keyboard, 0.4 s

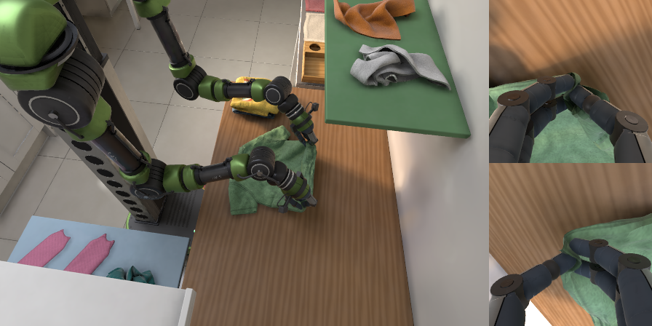R 191 861 363, 39 92 -5, -81 37 46, 0, tips 0 -3 141, 12 8 145, -12 7 145. L 233 860 606, 38 92 -6, 57 -28 -77, 0, tips 0 8 146, 12 -5 147, -12 -4 148. Base. Camera 1766, 0 86 51, 100 0 0

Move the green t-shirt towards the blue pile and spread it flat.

R> d28 f27 s8 e1 l4 L> d30 f27 s9 k1 e1 l4
